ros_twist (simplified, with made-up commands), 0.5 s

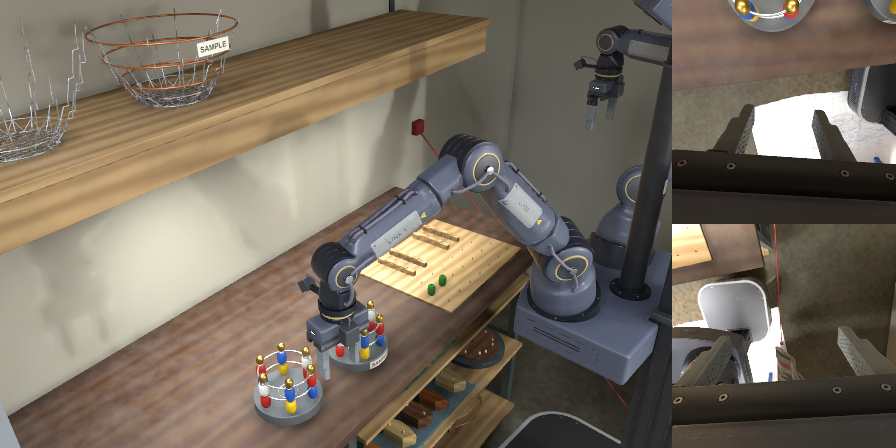R 279 -375 378, 0 0 -100, 0 -100 0, 110. L 238 695 193, 1 0 -100, -12 -99 0, 60. Base. Camera -429 1287 993, 65 -59 -48, -69 -73 -4

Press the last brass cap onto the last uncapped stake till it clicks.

right_twist: {linear: {x: 0.000, y: 0.000, z: 0.000}, angular: {x: 0.00, y: 0.00, z: 0.00}}
right_gripper: {position: 0.110}
left_twist: {linear: {x: -0.003, y: 0.001, z: -0.001}, angular: {x: 0.00, y: 0.01, z: 0.00}}
left_gripper: {position: 0.060}
cmd_vel: {linear: {x: 0.000, y: 0.000}, angular: {z: 0.000}}
